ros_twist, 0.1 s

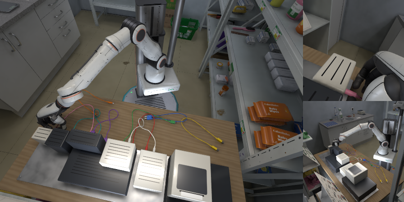R 438 -655 33, 29 -13 -95, -41 -91 0, 9, tips 24 45 155, 25 89 157, 9 62 104, -14 57 91, -31 57 81. Base. Camera 866 -269 810, -54 18 -82, 23 97 5

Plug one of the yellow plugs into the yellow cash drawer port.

twist: {linear: {x: -0.060, y: 0.025, z: 0.113}, angular: {x: 0.00, y: 0.00, z: 0.00}}
gripper: {position: 0.009}
thumb: {thumb_x: 0.000, thumb_y: 0.000, thumb_z: 0.000}
index: {index_x: 0.000, index_y: 0.000, index_z: 0.000}
middle: {middle_x: 0.000, middle_y: 0.000, middle_z: 0.000}
ring: {ring_x: 0.000, ring_y: 0.000, ring_z: 0.011}
little: {little_x: 0.000, little_y: 0.000, little_z: 0.000}
cmd_vel: {linear: {x: 0.000, y: 0.000}, angular: {z: 0.00}}
